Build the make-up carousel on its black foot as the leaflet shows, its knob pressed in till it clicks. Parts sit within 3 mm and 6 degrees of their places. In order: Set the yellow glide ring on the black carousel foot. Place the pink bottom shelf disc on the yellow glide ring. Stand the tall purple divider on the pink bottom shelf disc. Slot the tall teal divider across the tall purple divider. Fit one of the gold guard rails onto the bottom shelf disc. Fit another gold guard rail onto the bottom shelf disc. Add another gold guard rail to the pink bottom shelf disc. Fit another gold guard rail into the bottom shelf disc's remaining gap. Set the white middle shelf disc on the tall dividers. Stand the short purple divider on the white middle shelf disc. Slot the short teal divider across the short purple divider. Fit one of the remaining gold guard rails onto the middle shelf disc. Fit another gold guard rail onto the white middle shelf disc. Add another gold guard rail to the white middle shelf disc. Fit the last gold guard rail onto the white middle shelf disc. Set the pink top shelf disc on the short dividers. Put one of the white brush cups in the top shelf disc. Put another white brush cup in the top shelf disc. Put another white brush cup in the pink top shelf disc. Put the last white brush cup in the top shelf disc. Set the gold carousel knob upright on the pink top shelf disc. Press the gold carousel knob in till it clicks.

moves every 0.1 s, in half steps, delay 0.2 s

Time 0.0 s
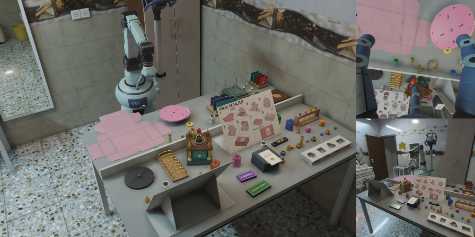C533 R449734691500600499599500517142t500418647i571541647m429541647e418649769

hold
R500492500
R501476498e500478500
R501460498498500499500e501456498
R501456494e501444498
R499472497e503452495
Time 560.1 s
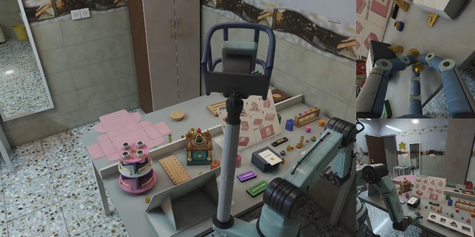C533 R664808573465550579519587454007t500490646i510506646m489506646e658696505

R500504500
R500506500
R500506500
R500506500
R500506500
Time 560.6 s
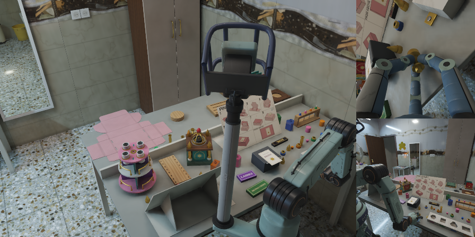C533 R664809573465550579519587454007t500490646i510506646m489506646e659697505

R500506500
R500506500
R500504500
hold
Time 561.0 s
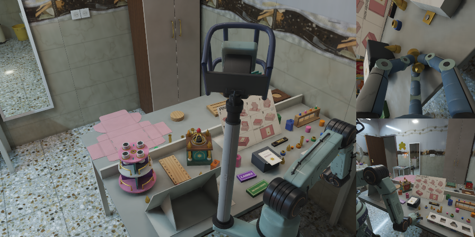C533 R664810573465550579519587454007t500490646i510506646m489506646e659698505

hold
Rt500503499i494497498m506497497
Rt500500501i499500500m501500500
Rt500498500i502501500m498501500
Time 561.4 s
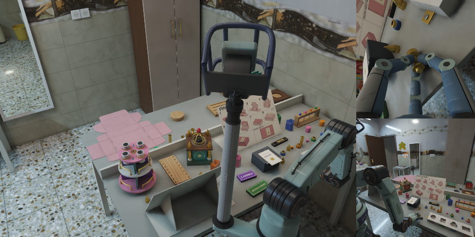C533 R664811572465550579519587454008t500490646i510506646m489506646e659699505

Rt500496499i503502499m496502499
Rt500488499i509505499m491505499
Rt500487500i510506500m490506500
Rt500491501i507504501m493504501
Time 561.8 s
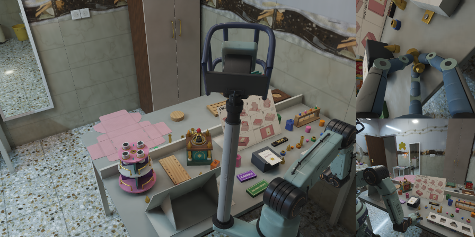C533 R664811573465550579519587454014t500486646i513508646m486508646e659699505

Rm497502501
R500500500i502502500
R500498500i502502501
R500496500i502502501
R500496500i502502501
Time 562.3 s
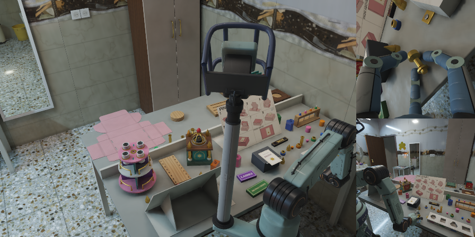C533 R664811573466550579519587454033t500475647i521512646m479512647e659699505

R500496500i501500500
Ri499500500
R500498500
hold
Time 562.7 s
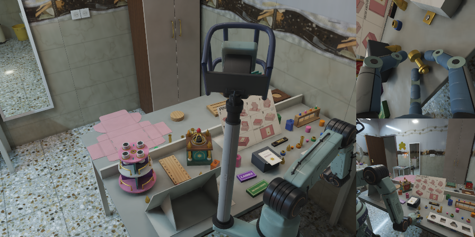C533 R664810573466550579519587454035t500475647i523513647m478512647e659698505

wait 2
R500480500495500497500t500501500i499499500m501500500
R499460502487500495500
R496458507470498488500
R495470509453498481500
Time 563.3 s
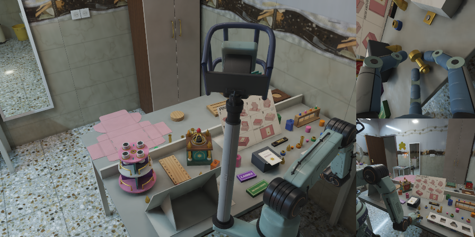C533 R664808572466551579520586453034t500475647i521513647m478512647e658696505

R494476510445498476500
R491484511445498476500
R495486513448500478500
R498486512451500477500
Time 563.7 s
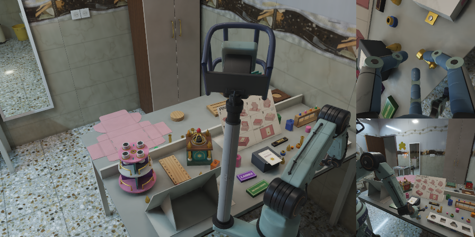C533 R663802573474577559531564430032t500476647i521512647m479512647e646679507

R496488511451500477500
R495488513448500478500
R494490510448498478500
R496490511448500478500
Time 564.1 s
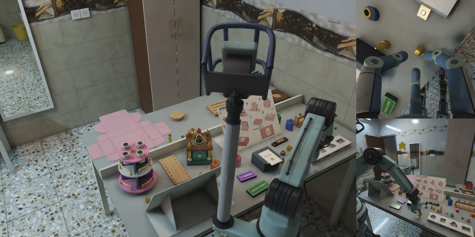C533 R662799575489596526539528412032t500476647i521512647m479512647e634675512

R497492510452500480500
R498492508458500481500
R497494505465500485500
R495496504472500489500
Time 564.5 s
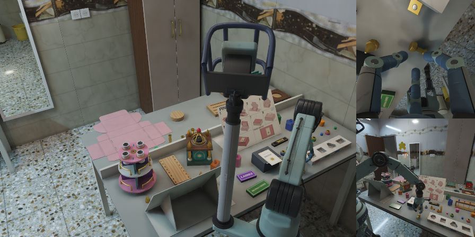C533 R661796577505599490541489409032t500476647i521512647m479512647e627682522

R496498503482500492500
hold
hold
hold
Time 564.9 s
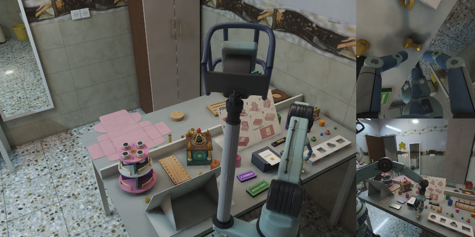C533 R661795578514594470538467414032t500476647i521512647m479512647e624691528

hold
R500526500
R500550500499500502500
R500558500
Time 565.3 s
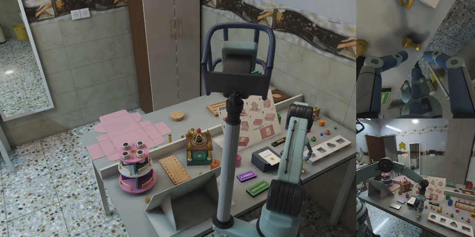C533 R661795577514594469538466414032t500476647i521512647m479512647e624691528

R500554500
R500544500
R500530500
R500516500
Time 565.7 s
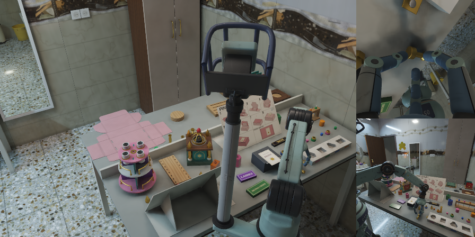C533 R661807578514594468539466414032t500476647i521512647m479512647e625699531

hold
hold
R501504498t500504501i495497500m504497500
R501506498
Rt500504501i495497500m505497500
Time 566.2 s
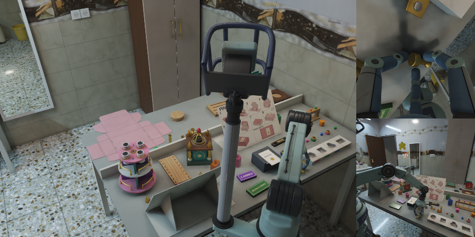C533 R661811578514594469539466414031t500477646i521512647m479512647e625702532

Rt500504501i495497500m505497500
Rt500499500i499499499m505497500
Rt500501499i497498498m502499499
Rt500507497i490493495m509495495
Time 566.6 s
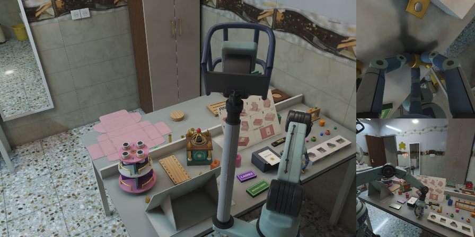C533 R661811578514594469539466414020t500483647i516510648m484509647e625702532

Rt500513494i482489490m516491490
Rt500516492i479487487m520488487
Rt500516492m519489488
Rm518489489
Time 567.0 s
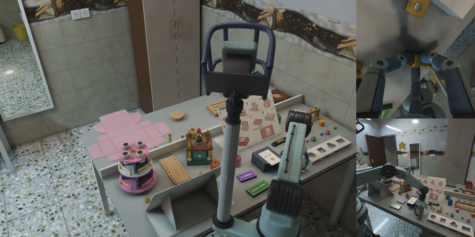C533 R661811578514594469539466414017t500484646i514509647m486508646e625702532

Ri481488488
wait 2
R500476500
R500450500
R500422500500494500500
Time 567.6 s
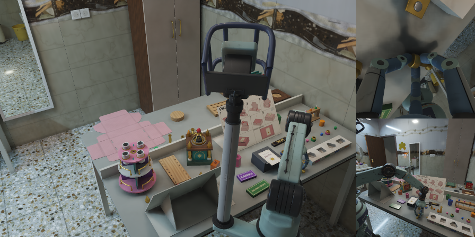C533 R661811578514594469539466414016t500484646i514508646m487508646e625702532

R498402499502490501500
R491392500502482501500
R476390498501472503500
R446404495503456504500
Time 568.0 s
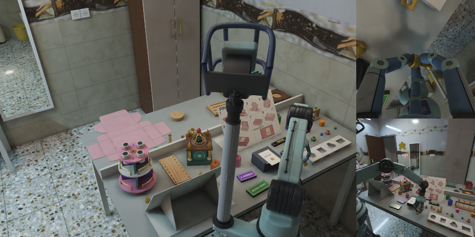C533 R661795577515594470542467416016t500484646i514508646m487508646e624690528

R417424493503442504500
R404438492502438501500
R404448492500440500500
R413456492498444499500i482487488m517488489
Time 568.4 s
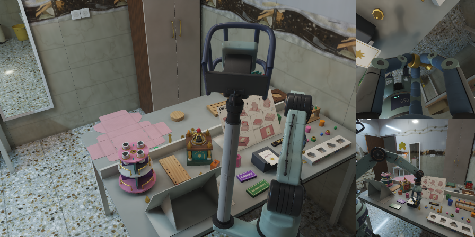C533 R650774577522595478568469433016t500484646i514508646m487508646e614670519

R421460495498450499500
R433466497498458499500
R443472496499464497500
R456478496497472496500
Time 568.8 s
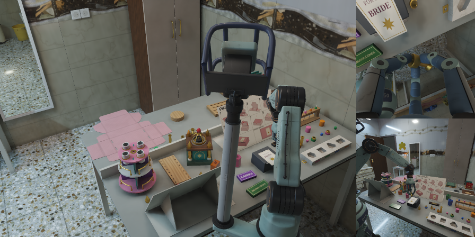C533 R630764575530595490589468468016t500484646i514508646m486508646e602657510

R467482498497478498500
R482492499
hold
R500500500
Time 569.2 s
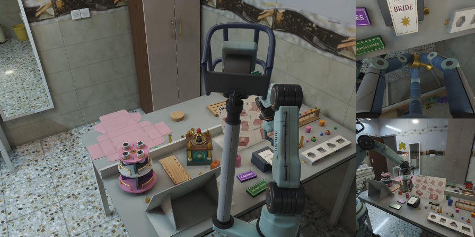C533 R620758574534594496593466490016t500484646i514508646m486507646e596652504

R500500500500500500500
B500500501
B498504509
B493511524
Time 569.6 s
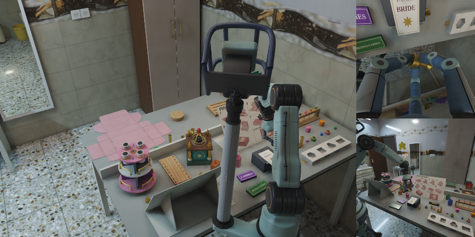C533 R619758574534594496593466491016t500484646i514508646m486507646e596652504

B488519540
Rt500517491i483486489m516488490 B484525553
B481529563
B480530565
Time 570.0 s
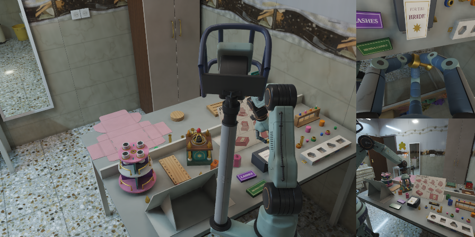C533 R607758575534594498594466497016t500484646i514508646m486507646e587652504

B481529563
B483526559
B486521549
B490515533
